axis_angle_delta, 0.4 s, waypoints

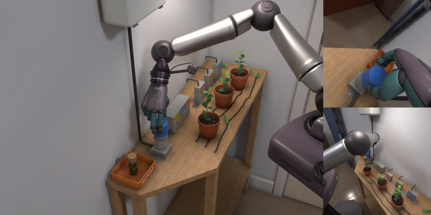R 407 383 127, 0 -1 -100, -66 75 -1, 43, tips 15 18 124, 24 76 125, 6 77 125, -10 43 56, -22 42 51. Camera -359 847 851, 69 -42 -59, -55 -84 -4

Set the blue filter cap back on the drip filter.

position: 0.0 0.0 -0.9; rotation: -0.87 -0.49 0.08 0.4; gripper: 2.8; thumb: 0.2 3.3 -1.0; index: -0.2 -1.6 -0.4; middle: 0.1 -1.7 -0.5; ring: 0.0 0.0 0.0; little: 0.1 -0.1 0.0
